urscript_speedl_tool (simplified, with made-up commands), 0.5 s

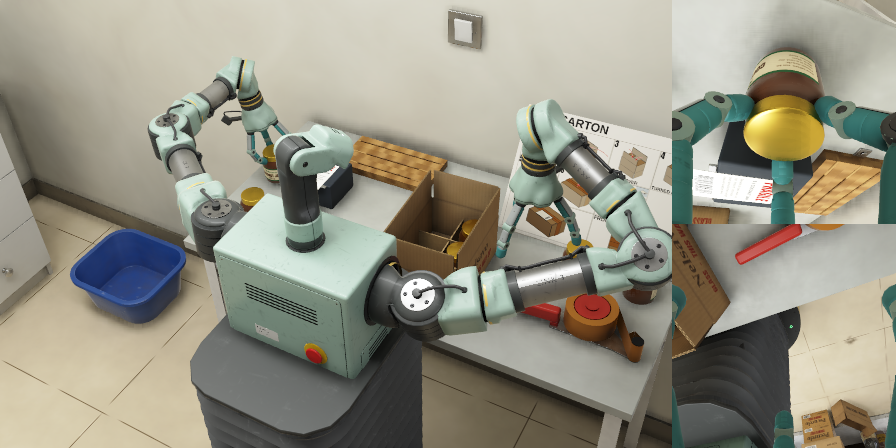R 291 1080 1196, 0 100 0, 16 0 -99, 142, tips 0 -82 147, 71 41 147, -71 41 147. L -256 1292 1789, 22 97 -5, -28 11 96, 51, tips 0 33 145, 29 -16 146, -29 -18 145. Base. Camera 1380, -5 65 75, 100 7 0

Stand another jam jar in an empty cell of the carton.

right: speedl(in_tool([0.000, 0.000, 0.000, 0.00, 0.00, 0.00]), a=5)
right: rq_move(1)
right: set_thumb([0.000, 0.000, 0.000])
right: set_index([0.000, 0.000, 0.000])
right: set_middle([0.000, 0.000, 0.000])
left: speedl(in_tool([-0.066, -0.091, -0.166, 0.04, 0.02, 0.17]), a=5)
left: rq_move(191)
left: set_thumb([0.000, 0.000, 0.000])
left: set_index([-0.002, -0.003, 0.000])
left: set_middle([-0.002, 0.002, 0.002])
set_base([0.000, 0.000, 0.000])
